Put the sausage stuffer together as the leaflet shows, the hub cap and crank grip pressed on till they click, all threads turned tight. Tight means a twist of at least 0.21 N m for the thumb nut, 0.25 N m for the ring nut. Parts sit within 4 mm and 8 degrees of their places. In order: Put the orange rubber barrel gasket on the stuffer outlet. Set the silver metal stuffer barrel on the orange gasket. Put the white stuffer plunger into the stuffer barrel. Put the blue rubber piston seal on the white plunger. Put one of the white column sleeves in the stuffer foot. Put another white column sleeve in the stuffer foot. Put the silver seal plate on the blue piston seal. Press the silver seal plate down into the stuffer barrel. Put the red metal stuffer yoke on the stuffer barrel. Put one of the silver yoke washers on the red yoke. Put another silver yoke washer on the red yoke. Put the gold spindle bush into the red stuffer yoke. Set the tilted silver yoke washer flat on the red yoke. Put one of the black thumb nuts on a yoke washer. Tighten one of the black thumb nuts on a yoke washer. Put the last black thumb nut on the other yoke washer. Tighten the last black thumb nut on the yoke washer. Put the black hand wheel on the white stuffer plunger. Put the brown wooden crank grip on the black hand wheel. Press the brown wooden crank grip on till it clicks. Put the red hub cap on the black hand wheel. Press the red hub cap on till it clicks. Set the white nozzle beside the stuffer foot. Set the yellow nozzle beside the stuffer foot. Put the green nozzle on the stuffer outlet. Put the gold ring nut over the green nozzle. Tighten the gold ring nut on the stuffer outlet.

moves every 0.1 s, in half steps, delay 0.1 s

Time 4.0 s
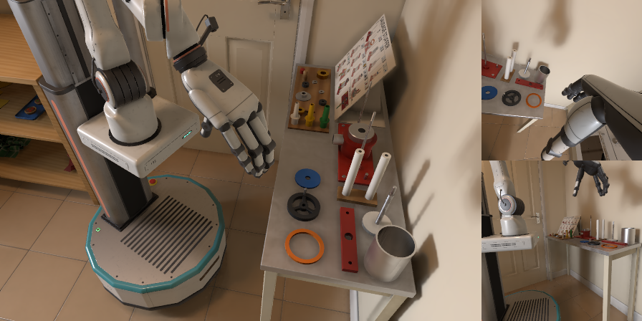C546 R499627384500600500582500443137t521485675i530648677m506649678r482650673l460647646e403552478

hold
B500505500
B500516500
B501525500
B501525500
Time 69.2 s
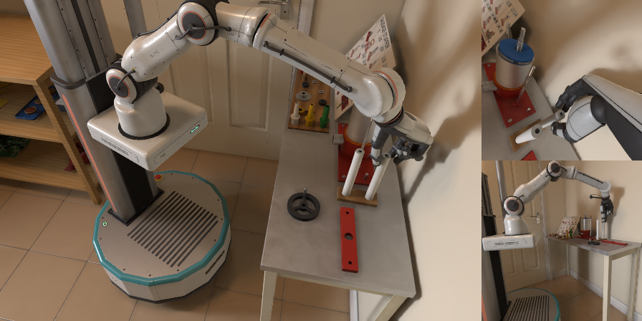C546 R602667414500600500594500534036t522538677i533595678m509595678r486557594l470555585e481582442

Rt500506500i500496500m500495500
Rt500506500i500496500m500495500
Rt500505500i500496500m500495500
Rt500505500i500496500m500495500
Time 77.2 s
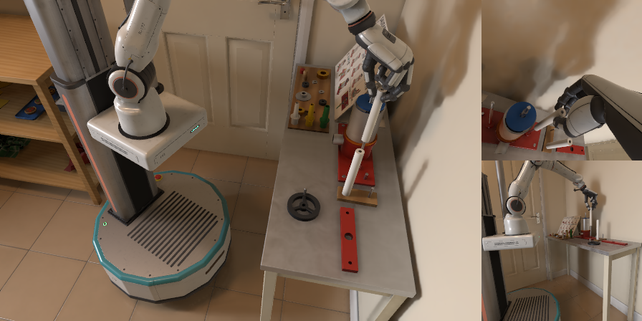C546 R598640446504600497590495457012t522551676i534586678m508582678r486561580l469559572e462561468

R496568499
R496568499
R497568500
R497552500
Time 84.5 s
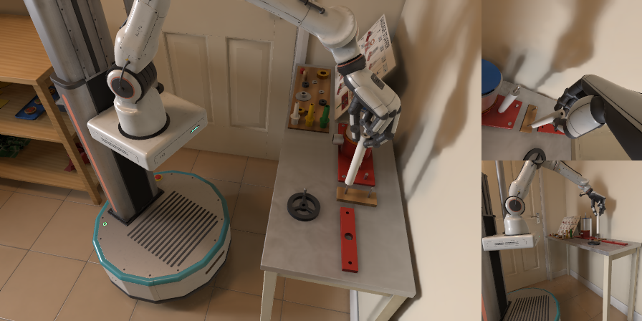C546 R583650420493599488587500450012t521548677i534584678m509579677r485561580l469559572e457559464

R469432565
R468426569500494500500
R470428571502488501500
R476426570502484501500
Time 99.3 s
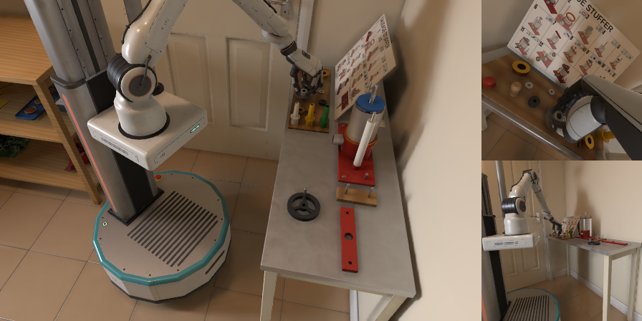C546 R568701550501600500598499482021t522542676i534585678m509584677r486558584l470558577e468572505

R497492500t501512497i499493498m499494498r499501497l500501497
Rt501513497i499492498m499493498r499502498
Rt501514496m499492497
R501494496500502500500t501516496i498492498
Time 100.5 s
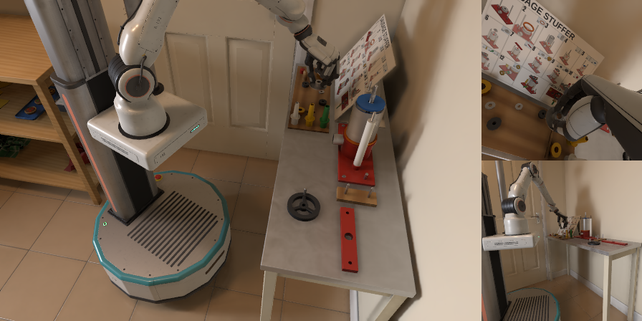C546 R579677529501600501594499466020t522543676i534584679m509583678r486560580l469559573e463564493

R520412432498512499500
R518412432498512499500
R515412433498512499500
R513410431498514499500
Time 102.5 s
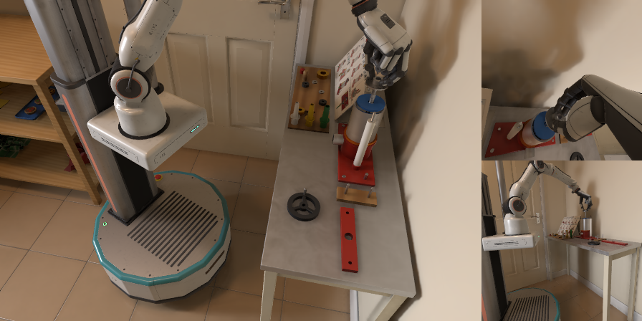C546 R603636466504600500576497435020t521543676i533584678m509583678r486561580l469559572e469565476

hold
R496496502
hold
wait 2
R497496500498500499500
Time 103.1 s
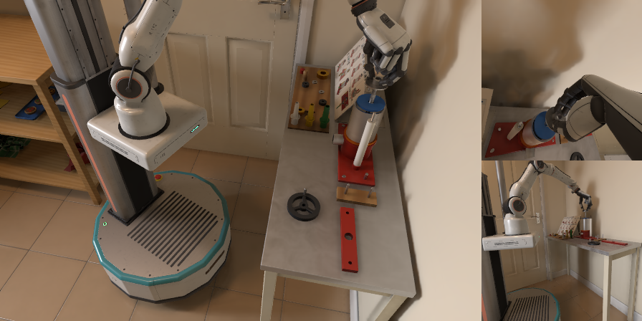C546 R603636466504600499576497435020t521543676i533584678m509583678r486561580l468559572e469565476

R497500500
R497516500498500499500
R498532499
R497536500
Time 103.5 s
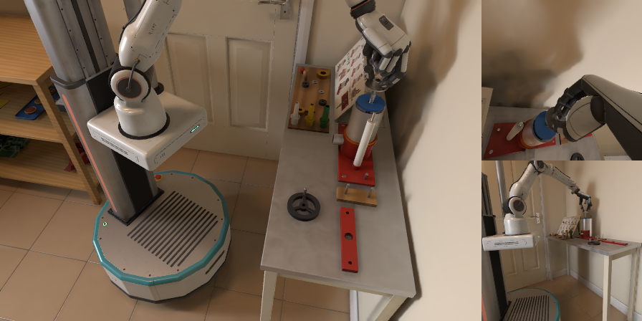C546 R603640466504600498576495435020t521543676i533584678m509583678r486561580l468559572e469565476

R496528499
R496520499
R498516499
R497508500
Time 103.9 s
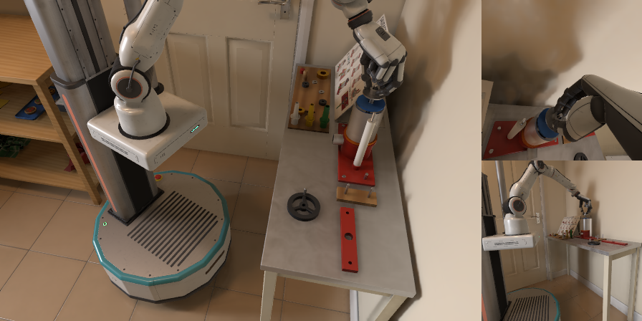C546 R603645466505600498576495435020t521543676i533584678m509583678r486561580l468559572e470565476

hold
hold
hold
R497514498
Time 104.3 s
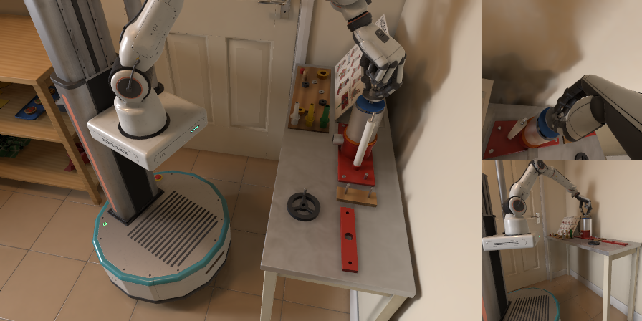C546 R603646466505600498576495435020t521543676i533584678m509583678r486561580l468559572e470565477

R497532498
R497542500
R497536500
R496532499
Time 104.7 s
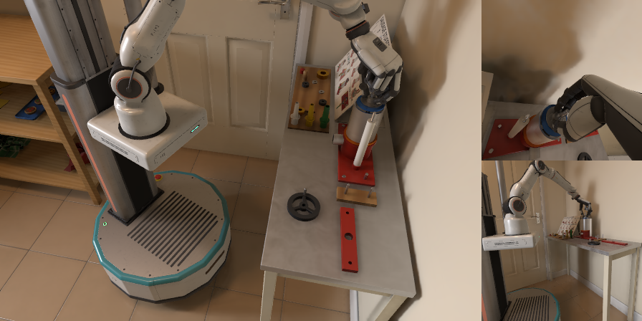C546 R603653466505600498576495435019t521542676i533583678m509583677r486561580l468559572e471566477

R496534499
R497520500
R497504500t501513497i499494498m500495498
R497498500t500504499i500498499m500498499
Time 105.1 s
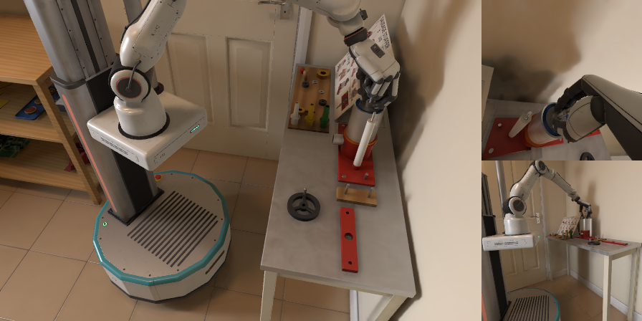C546 R603656466505600498576495435020t521542676i533583678m509583677r486561580l468559572e472567477

Rt500499500i500501500m500501500
Rt500499500i500501500m500501500
Rt500499500i500502500m500502500
Rt500498500i500502500m500502500
Rt500497500i500503500m500503500
hold
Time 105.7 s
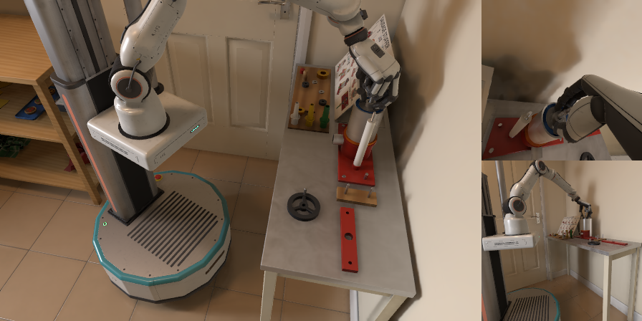C546 R603656466505600498576495435028t521538676i534587678m509587678r486561580l468559572e472567477

Rt501497500
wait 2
Rt500501500i500502500m500502500r500499502l500499502
Rt500503500i500504500m500504500r500500505
Rt500504500r500499506l501498507
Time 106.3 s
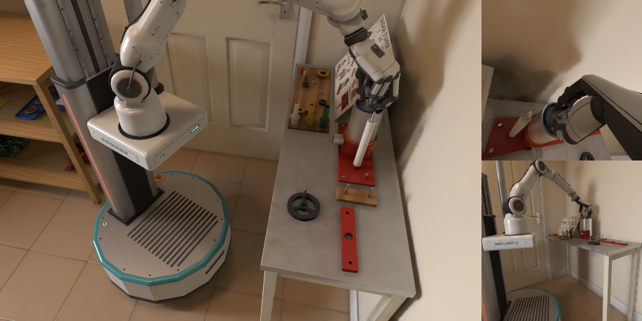C546 R603657466505600498576495435032t522537676i534590678m509590678r486560582l468558574e472567477

hold
R497492498500502500500t499500500i500504500m500505500r500499503l501499505
R495468496500506500500t500493500i500510500m500510500r500500503l501498504
R493442492500512500500t500486500i500514500m500515500r500500503l501499504
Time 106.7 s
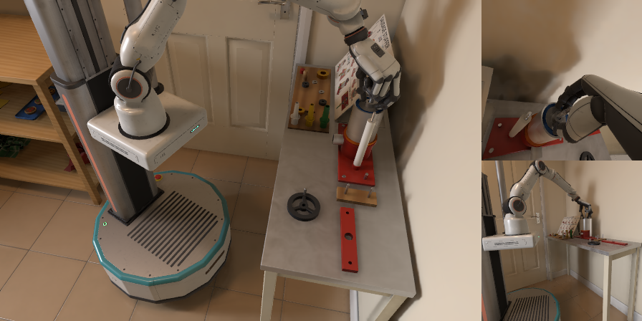C546 R603654466504600498575496433039t521536677i534596678m509596678r486560588l469556581e471567477

R488434483503522500500t500483500i500517500m500517500r500500503
R481446472503532500500t500483500i500517500m500517500r499500503l501500502
R478462463502536501500t500483500i500517500m500517500r500499502
R479474458502536501500t500483500i500516500m500516500r500499502l500500501
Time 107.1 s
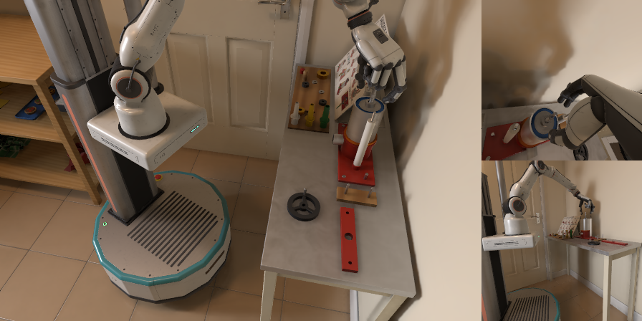C546 R600643460505600499559497419084t521514677i534619678m509619678r486559591l470555584e471566476

R482486455501536498500t500483500i500516500m500516500
R483492454501536498500t500488500i500512500m500512500r500499501
R485498455498536499500r500499501
R487504459498534499500m500502500r500499501
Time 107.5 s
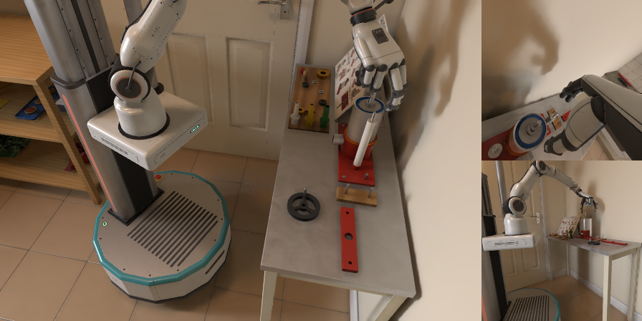C546 R597641451506600499535497406118t521497677i534636678m509636678r486558593l469555585e473568475

R492510465500534497500
R495512471499536494500
R500518480497536495500
R501524488497534495500
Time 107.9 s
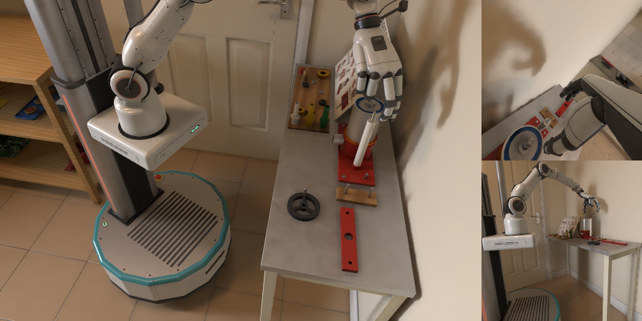C546 R597643444510599497509496400119t521496677i534636678m509636678r486557594l469555585e479573475

R504538495498530496500
R503542500498526496500
R500530500498516496500
hold
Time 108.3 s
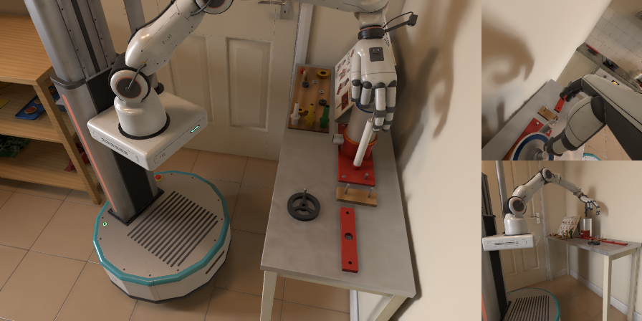C546 R598652444512599494490495401119t521496677i534636678m509636678r486557594l469555585e485579476

hold
hold
hold
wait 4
R499510502
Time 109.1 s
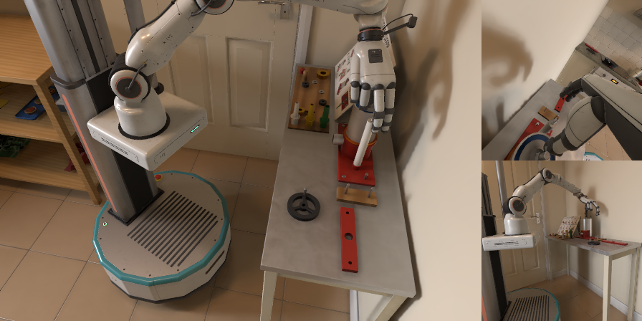C546 R598651444512599494490495401119t521496677i534636678m509636678r486557594l469555585e485579476

R502520504
R502528504
R499530502t501500500
R496536502
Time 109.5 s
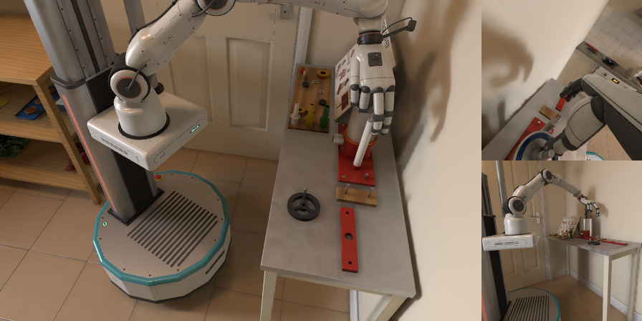C546 R598655444513599494490496401118t520498677i534636678m509636678r486557594l469555585e486579476

R496542502t502499500
R499546502496500502500
R499544502
R498532503
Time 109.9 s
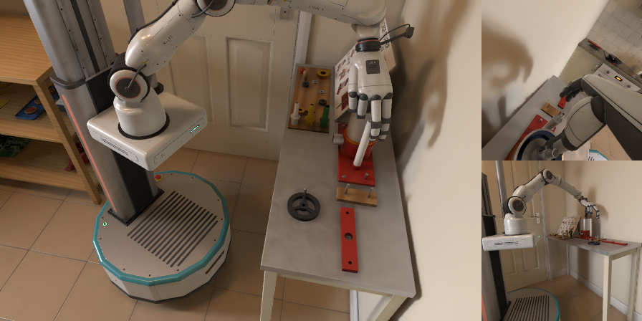C546 R598661444513599497491498400117t520498677i534636678m509636678r486557594l469555585e487580476

R496516502
Rt502498500
hold
R497510500
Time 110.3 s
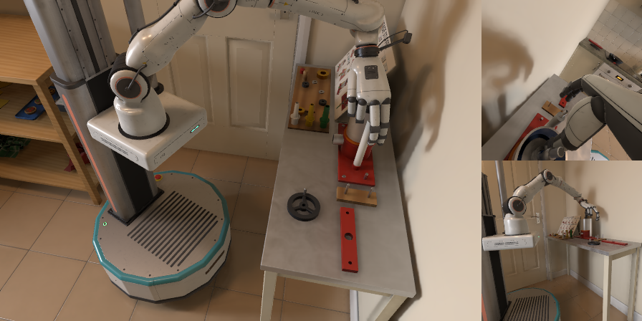C546 R598663444513599496491497400118t521497677i534636678m509636678r486557594l469555585e487581476

R497520500
R499530502
R499536502
R497538500t503501500
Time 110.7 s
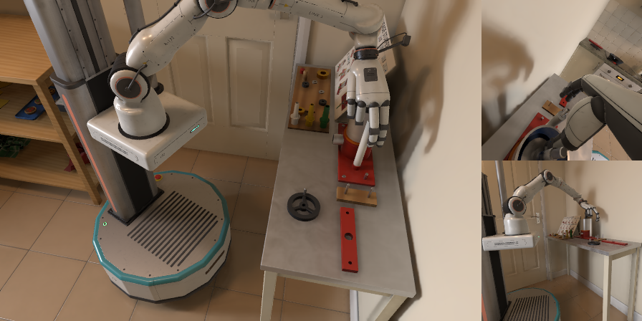C546 R598666445513599496491497400121t520494676i534636678m509636678r486557594l469555585e488582476

R497538500
R497536500t503500500
R496530502t503501500
hold
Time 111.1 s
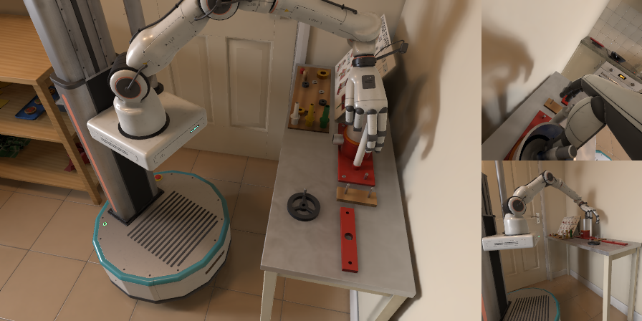C546 R598671444513599497491498400119t521496676i534636678m509636678r486557594l469555585e488582476

hold
hold
hold
R497522500
R497530500t503501501
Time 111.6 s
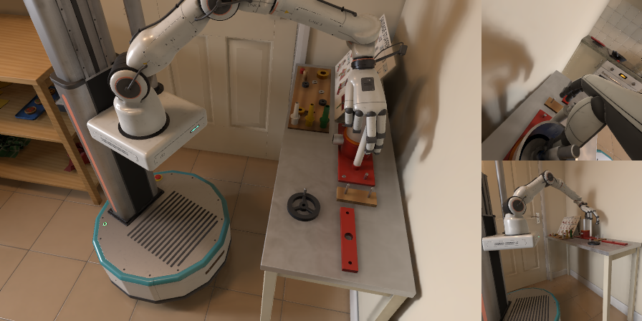C546 R598672445513599497491498400119t521496676i534636678m509636678r486557594l469555585e488582476

R496530502t503502501
R496526502
Rt502503501
hold
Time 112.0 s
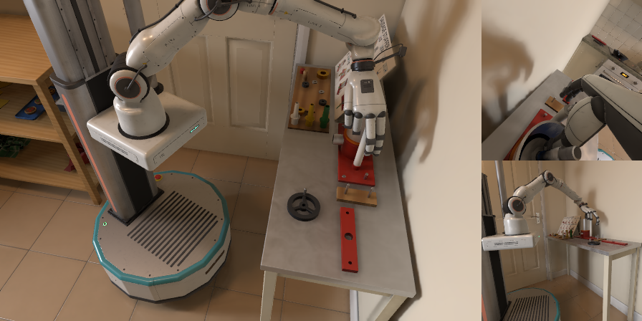C546 R598673444514599498491500400120t522495676i534636678m509636678r486557594l469555585e488582475

R496520502
R496512502t502504501
R497500500
R497484500
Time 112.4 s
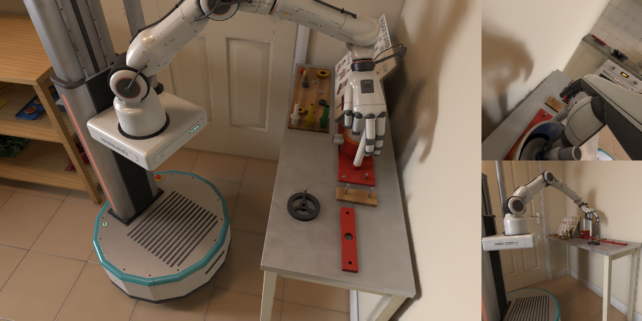C546 R598673445513599498491499400119t522496677i534636678m509636678r486557594l469555585e488582476

R497466500
R496436499t499500499
R497412498t498499499i500497500m500497500
R497402498t498505499i500491500m500491500
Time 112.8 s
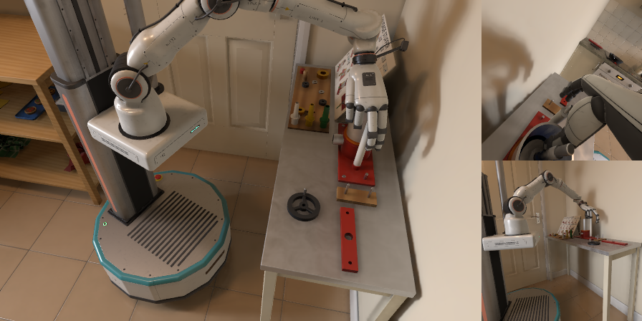C546 R598664444512599494490495401116t523499677i534636678m509636678r486557594l469555585e486580476

R495416493499494502500t499511500i500488500m500488500
R485450470500474503500t500512500i500488500m500488500
R471492446502456501500t500512500i500488500m500488500
R461516426502446501500t500511500i500488500m500488500
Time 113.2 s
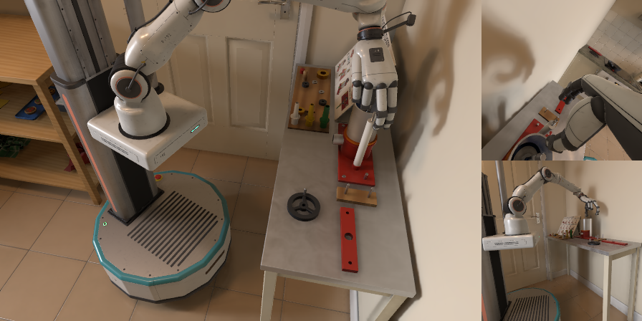C546 R596650440511599495504495400090t522510677i534622678m509622678r486557594l469555585e478572473

R458522421503444500500t500510500i500488500m500488500
R459524419503444500500t500510500i500489500m500489500
R462522422503446500500t500509500i500495500m500495500
R469522427501446498500t500499500i500499500m500499500
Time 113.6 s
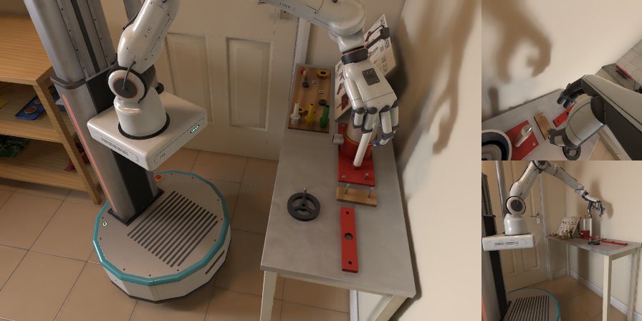C546 R589655424510599502544497410062t522523677i534606678m509606678r486557594l469555585e464562464

R475522432501448498500t500510499i499493499m500493499r500500498l501500498
R480520441501456498500t500503500i500498500m500498500r500499500l501500500
R485518448501464498500t500510499i499495499m500496499r500500499l500500499
R486520453501466498500t500499500i500502500m500502500r500500501l500500501
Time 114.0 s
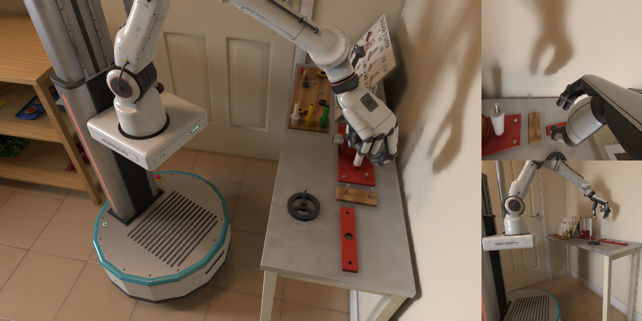C546 R584660411508599506574498432051t522530676i534602678m509602677r486557593l470555584e460561457

R488522457501470498500
R488528457500472500500m500502501
R491532457501472498500
R490540454501472498500
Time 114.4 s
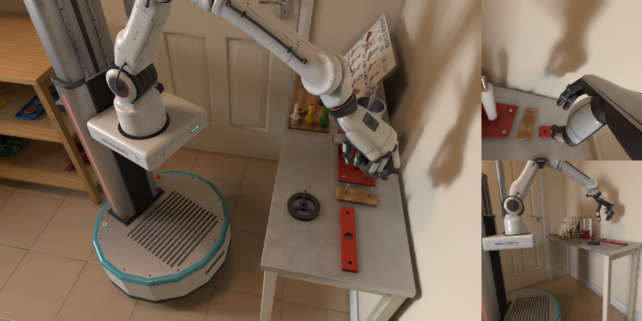C546 R583665403506600508586499449053t522530676i533603678m509604678r486557593l470555585e461563452

R487548449501470498500
R486562443501470498500
R486576440503470500500
R485588442503478500500
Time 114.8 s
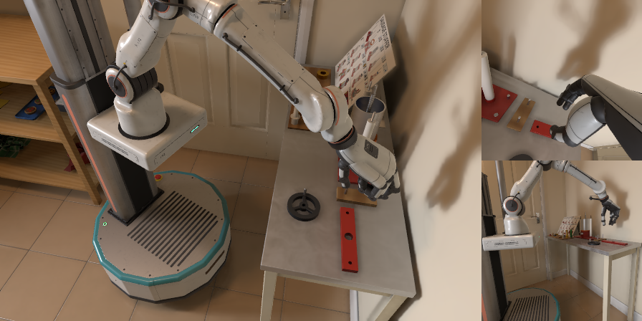C546 R580678390503600509596500473053t522529676i533604678m509604678r486557593l470555585e468572439

R485594445501486498500
R487586459
R491576473
R496546486
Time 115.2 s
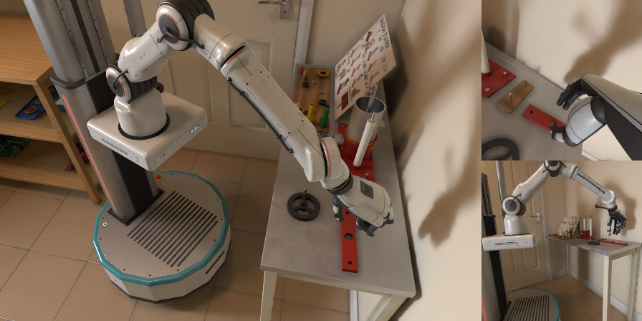C546 R578697380502599511598500482053t522529676i533604678m509604678r486557593l470555585e474583429

R498518496498500499500
hold
hold
hold
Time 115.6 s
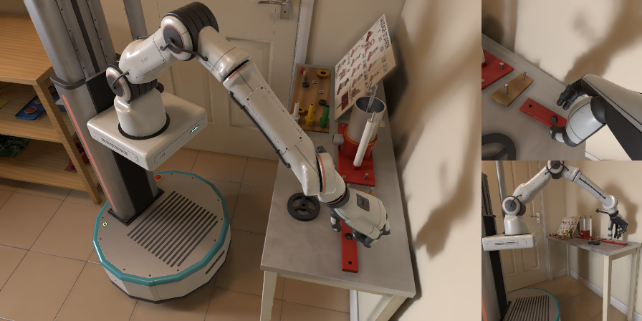C546 R578701379502599510598500482053t522529676i533604678m509604678r486557593l470555585e474584428

hold
hold
R499498502
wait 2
R499514502
R499528502
